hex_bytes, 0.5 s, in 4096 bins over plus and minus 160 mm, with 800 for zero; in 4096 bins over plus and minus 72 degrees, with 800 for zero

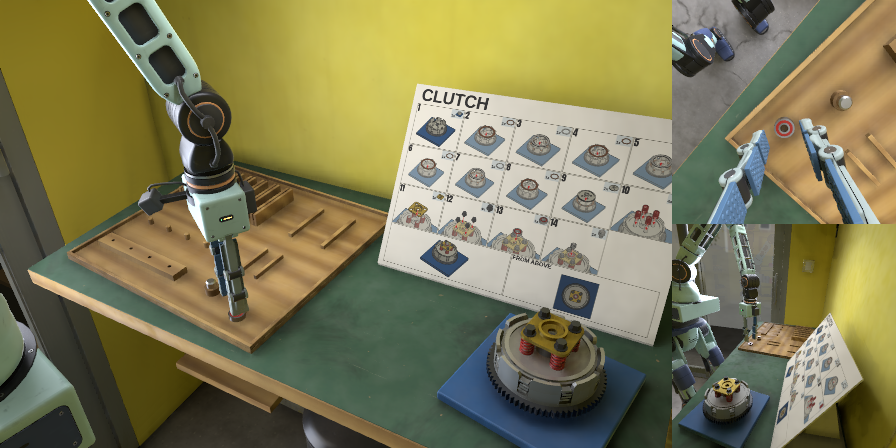R -183 552 682, 0 100 0, -44 0 90, 39. Base. Camera 610, -3 54 84, 100 6 0

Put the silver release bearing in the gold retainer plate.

8047F987A800800800B6E800800800
